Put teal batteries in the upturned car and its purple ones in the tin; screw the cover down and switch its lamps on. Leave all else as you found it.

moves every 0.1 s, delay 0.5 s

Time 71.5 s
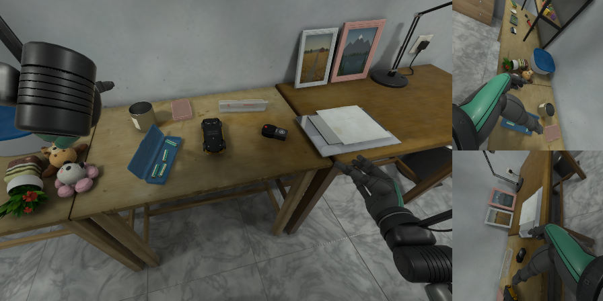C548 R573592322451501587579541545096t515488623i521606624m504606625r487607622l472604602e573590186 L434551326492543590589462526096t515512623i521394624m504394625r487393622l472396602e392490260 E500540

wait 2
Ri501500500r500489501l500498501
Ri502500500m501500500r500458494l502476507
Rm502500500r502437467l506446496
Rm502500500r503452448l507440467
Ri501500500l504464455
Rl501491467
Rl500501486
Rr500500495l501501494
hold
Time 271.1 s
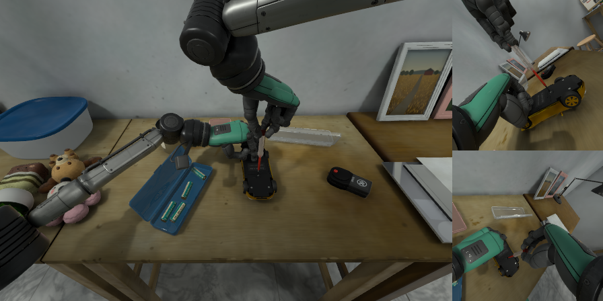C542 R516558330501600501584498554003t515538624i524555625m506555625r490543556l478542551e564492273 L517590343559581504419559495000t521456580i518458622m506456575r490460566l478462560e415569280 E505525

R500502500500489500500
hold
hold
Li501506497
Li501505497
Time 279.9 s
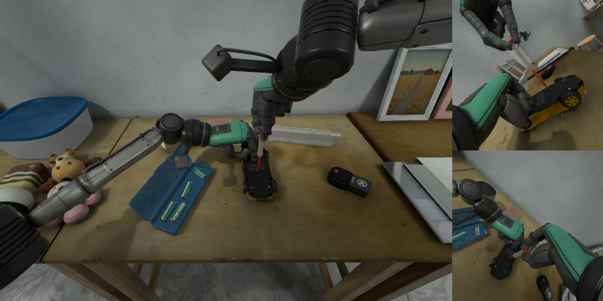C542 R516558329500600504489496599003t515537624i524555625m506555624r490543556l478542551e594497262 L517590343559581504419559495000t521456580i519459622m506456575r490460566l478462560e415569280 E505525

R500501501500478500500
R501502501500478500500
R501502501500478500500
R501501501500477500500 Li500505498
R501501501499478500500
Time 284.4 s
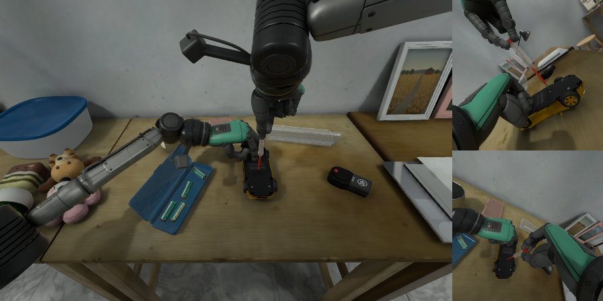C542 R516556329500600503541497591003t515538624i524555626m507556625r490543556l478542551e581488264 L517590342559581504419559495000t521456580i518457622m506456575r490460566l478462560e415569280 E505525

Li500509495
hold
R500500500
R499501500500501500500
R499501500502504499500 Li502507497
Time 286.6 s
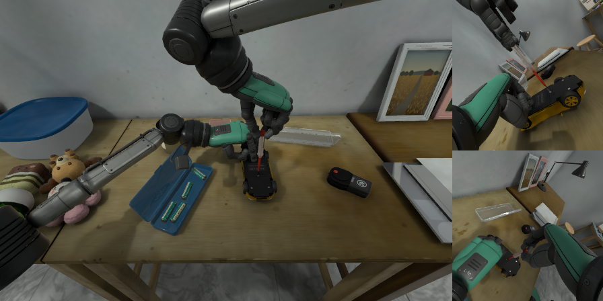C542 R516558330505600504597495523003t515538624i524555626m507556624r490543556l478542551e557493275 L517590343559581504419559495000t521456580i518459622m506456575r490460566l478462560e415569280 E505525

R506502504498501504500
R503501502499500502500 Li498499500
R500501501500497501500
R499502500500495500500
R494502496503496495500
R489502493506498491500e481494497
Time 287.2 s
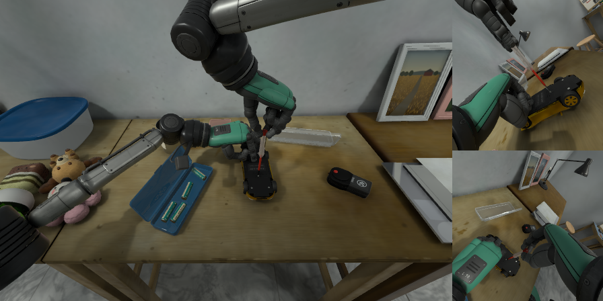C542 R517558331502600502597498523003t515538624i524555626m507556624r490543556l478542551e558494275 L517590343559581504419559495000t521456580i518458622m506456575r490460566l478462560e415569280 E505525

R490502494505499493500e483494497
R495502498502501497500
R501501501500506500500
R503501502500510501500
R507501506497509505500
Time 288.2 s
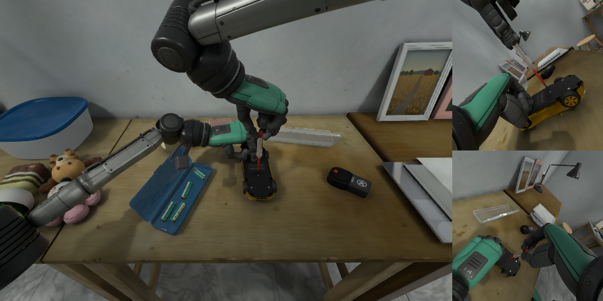C542 R514558329508599507598490519003t515538624i524555626m507556624r490543556l478542551e554492274 L517590343559581504419559495000t521456580i518458622m506456575r490460566l478462560e415569280 E505525

R497501498501495497500
R495502496503497496500
R495502497503499496500
Li498500500
hold
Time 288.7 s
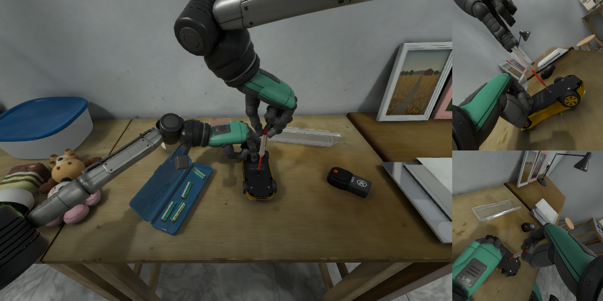C542 R517558331501600501598499520003t515538624i524555626m507556624r490543556l478542551e559494275 L517590343559581504419559495000t521456580i518458622m506456575r490460566l478462560e415569280 E505525

hold
R505501504497500504500
R508501506496500506500
R508502506497500505500
hold
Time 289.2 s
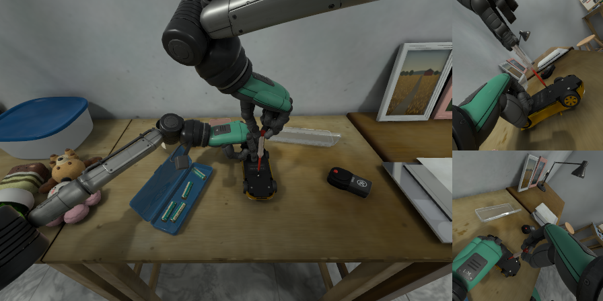C542 R516558330505600505597494523003t515538624i524555626m507556624r490543556l478542551e557493275 L517590343559581504419559495000t521456580i518458622m506456575r490460566l478462560e415569280 E505525

R500501501499498501500 Li498499500
R498501499500497499500
R492502495504497494500 Li498499500
R485502490508498489500
R487502491507499490500
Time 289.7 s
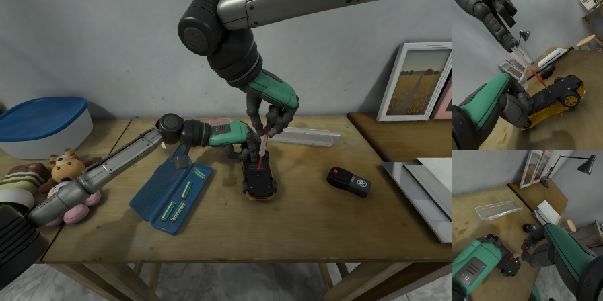C542 R518558331499600501597501523003t515538624i524555626m507556624r490543556l478542551e560494275 L517590343559581504419559495000t521456580i518458622m506456575r490460566l478462560e415569280 E505525

R494502497503501495500
R500501501501504499500e493499499
R502501502499507502500 Li499501500
R509500507496506507500 Li499501500
R516500512492503511500
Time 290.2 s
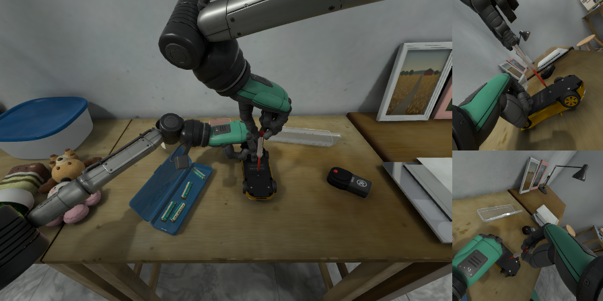C542 R514558328508599507596490526003t515538624i524555626m507556624r490543556l478542551e557493275 L517590343559581504419559495000t521456580i518458622m506456575r490460566l478462560e415569280 E505525

R514501510494500509500 Li498500500
R506501504497499504500 Li498499500
R500501500499498501500
R498501499500497500500
R495501497503497497500
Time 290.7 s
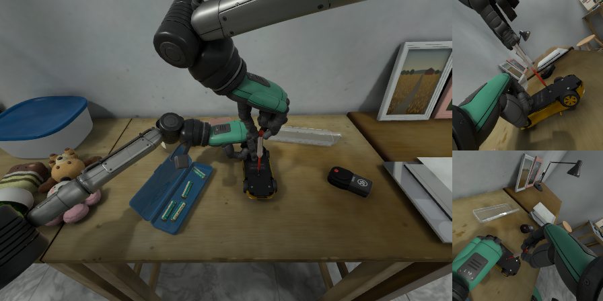C542 R516557329505600504598494519003t515538624i524555626m507556624r490543556l478542551e555492274 L517590342559581504419559495000t521456580i518457623m506456575r490460566l478462560e415569280 E505525

R493501495504498494500 Li498499499
R494501496503499495500i499494498m499497499
Li498498500
Li497498500
Li497497500
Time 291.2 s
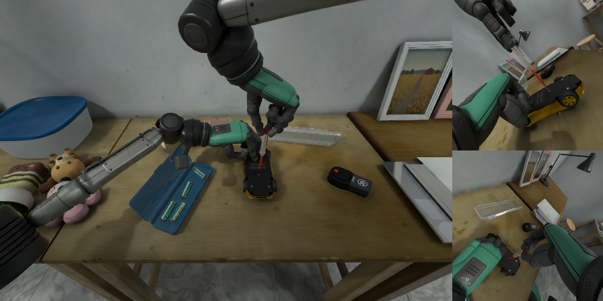C542 R517557331499600500598501522003t515538624i524555626m507556624r490543556l478542551e560494275 L517590342559581504419559495000t521456580i518456623m506456575r490460566l478462560e415569280 E505525

hold
Li497496501
R500501500500498500500 Li497495501
R500501500500495500500 Li496495501
R500501500500489500500 Li496495501
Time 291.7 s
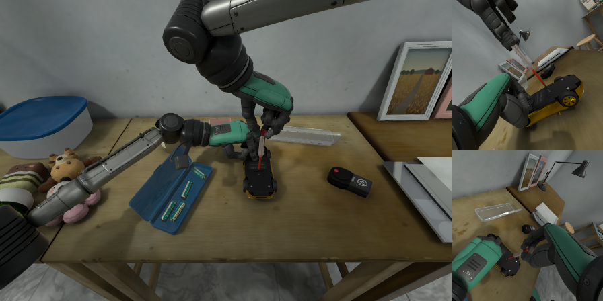C542 R516557329505600504597495523003t515538624i524556626m506556625r490543556l478542551e557493274 L517590342558581504419559495000t521456580i518456623m506456575r490460566l478462560e415569280 E505525

R500501500500484500500e510493495 Li496495501
R501501500500479500500 Li496494501
R502501499500474500500
R502501499500470500500 Li496494501
R501501499500467500500e531496489 Li496493501
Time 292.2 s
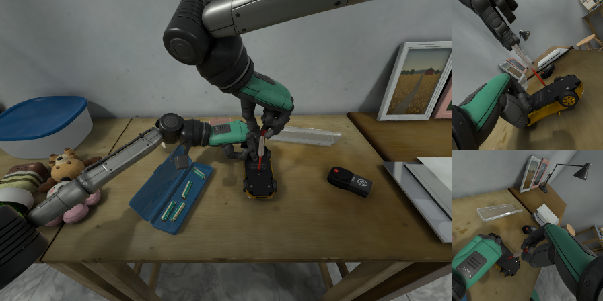C542 R516557329505600504596494528003t515538624i524556626m506556625r490543556l478542551e558492274 L517590342558581504419559495000t521456580i517454624m506456575r490460566l478462560e415569280 E505525

R501501499500466500500
R502501499500465500500 Li496494501
R502501500500465500500e537504487
R502501500499465501500
R502501500499465501500t501510496i498493497 Li496495501
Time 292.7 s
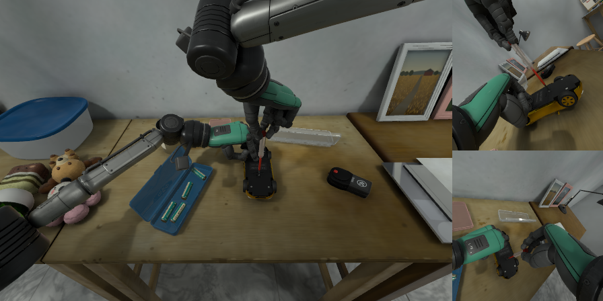C542 R516558329503600506576494565003t515538624i524556626m506556625r490543556l478542551e567490271 L517591343558581504419559495000t521456580i517452624m506456575r490460566l478462560e415570280 E505525

R503501500500465500500e535514487
R503501501500465500500 Li496496501
R502501501500465501500 Li497499500
R502501501500465501500
R502500501500465501500e522519492 Li498502499
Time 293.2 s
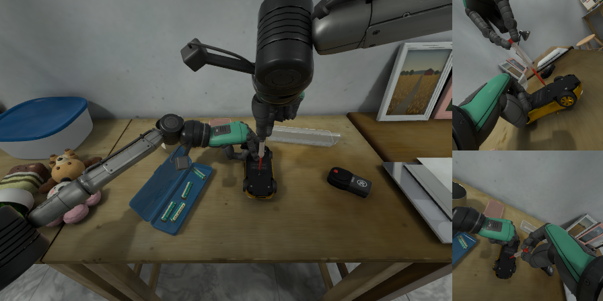C542 R516558329499600506525495597003t515538624i524556626m506556624r490543556l478542551e584491265 L517591343558581504419559495000t521456580i517451625m506456575r490460566l478462560e415570280 E505525

R502500502500465501500 Li497500500
R501500502500465501500
R501501502500465500500 Li498503499
R501501502500465500500
R502501502500464500500 Li498503499
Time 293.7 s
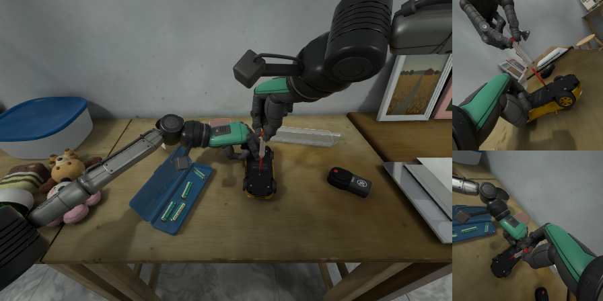C542 R517558329497600504465495594003t515538624i524556625m506555624r490543556l478542551e599500259 L517591343558581504419559495000t521456580i516448626m506456575r490460566l478462560e415570279 E505525

R501501502499464500500e492518515 Li499504499
R500501502499464500500 Li499504498
R500500502500465500500 Li499505498
R499501501500465499500 Li499504499
R496501501500465497500
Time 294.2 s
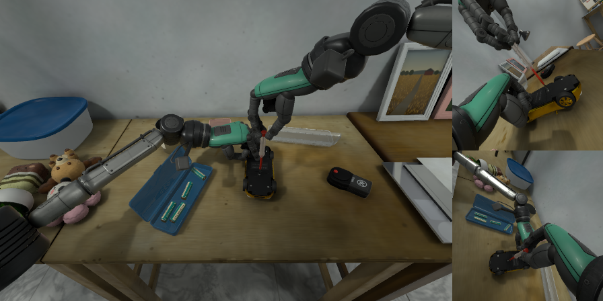C542 R517558329495600501418495557003t515538624i524556625m506556624r490543556l478542551e604510260 L517591343558581504419559495000t521456580i517449626m506456575r490460566l478462560e415570279 E505525

R494501500500465496500e466501523
R494501499501467495500t500509497 Li499505498
R495500498502471495500
R495501497502476496500
R497501498501481497500
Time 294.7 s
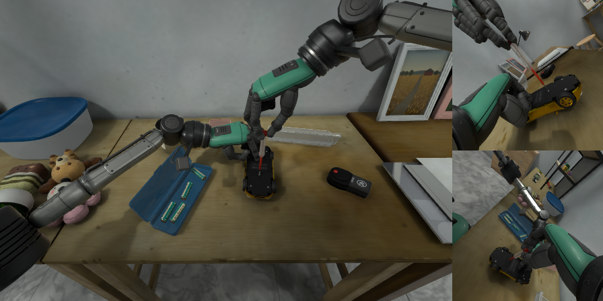C542 R517558330496600498400496499002t515538624i524556625m506556624r490543556l478542551e597519269 L517591343558581504419559495000t521456580i517450625m506456575r490460566l478462560e415570280 E505525

R498501498501486497500
R499500499501491498500
Li499502499
hold
hold
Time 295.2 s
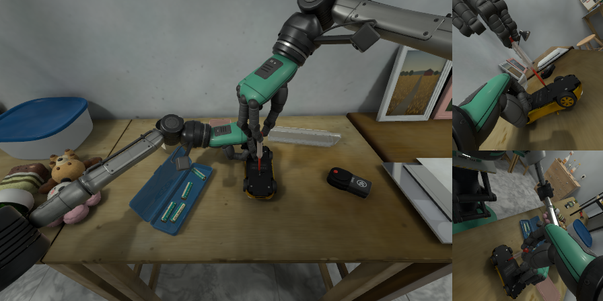C542 R515558329503600500413502450003t514538624i524556625m506556625r490543556l478542551e583520278 L517591343559581504419559495000t521456580i517452624m506456575r490460566l478462560e415570280 E505525

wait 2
R499501499 Li499501500
hold
Li499502499
hold
Li499504498
Li499503499
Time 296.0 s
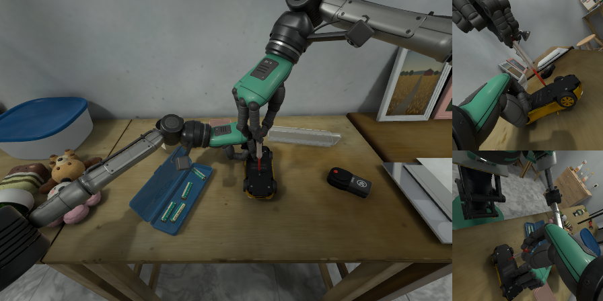C542 R515558329505600501419505441003t514538624i524556625m506556625r490543556l478542551e579520280 L517591343559581504419559495000t521456580i517452624m506456575r490460566l478462560e415570280 E505525

Rt500505499i499496499m500498500 Li499504499
R500500501t500501500i500499500m500499500 Li499502499
Rt500499500i500501500m500501500 Li500505498
R500500500t500499500i500501500m500502500
Li500507497
Li500506498
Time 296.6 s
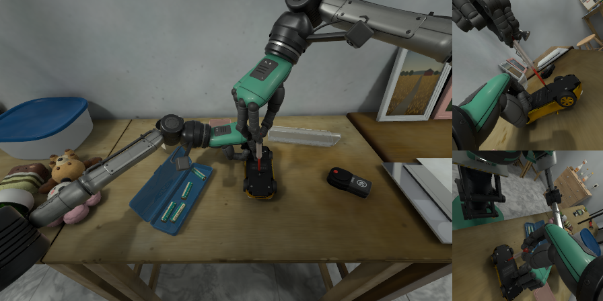C542 R515558328505600501419505441003t514538624i524556625m506556625r490543556l478542551e579520280 L517591343559581504419559495000t521456580i517451625m506456575r490460566l478462560e415570280 E505525

Li500505498
Rt500500499i500500499m500500499 Li500506498
Li500504498
Li499502499
hold
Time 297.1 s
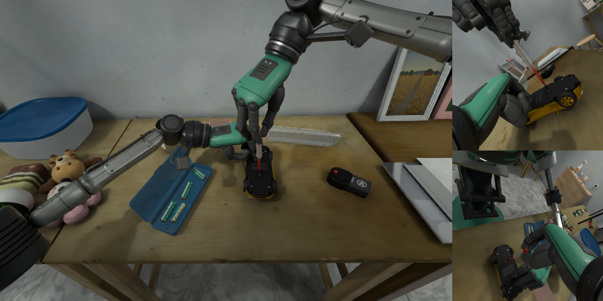C542 R515558328505600501419505441006t514536624i524557626m506558625r490543556l478542551e579520280 L517591343559581504419559495000t521456580i517451625m506456575r490460566l478462560e415570280 E505525

Rt501498501i499501500m501501501r500498505l500498504 Li499503499
Rt501501500i499500500r500497510l501497508
Rt501505499i499497500m500498500r500498507l501498506 Li499501499
Rt501510497i499495499m500496498r500501500l501501500 Li499502499
Rr500500497l501501497
